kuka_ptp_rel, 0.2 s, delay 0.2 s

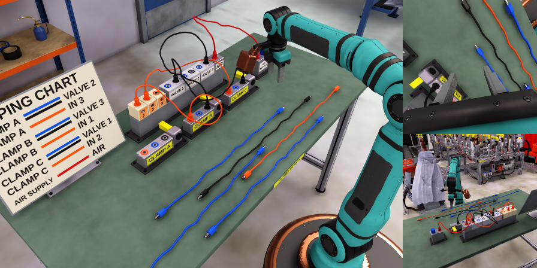R joints 18 -6 104 -7 82 -88, 562 -193 161, -4 -11 -99, -94 34 0, 55. Base. Camera -70 816 908, 53 -51 -67, -70 -72 0

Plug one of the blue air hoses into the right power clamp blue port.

PTP_REL {A1 -1.35, A2 -1.93, A3 4.72, A4 -5.34, A5 -4.76, A6 -2.66}
